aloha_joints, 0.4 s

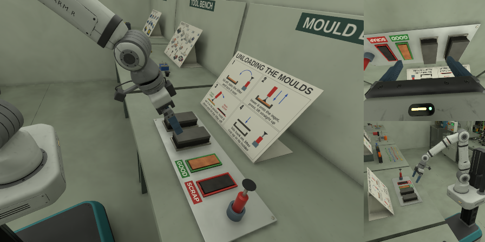R joints 26 3 124 14 28 -25, 498 -190 142, 44 -9 -89, 21 98 0, 110. Torso joints 426. Base. Camera 256 -567 452, 49 65 -58, 83 -54 9
[0.461, 0.058, 2.157, 0.244, 0.483, -0.441, 1.00, 0.426, 0.000, 0.000, 0.000]

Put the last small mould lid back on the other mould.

done
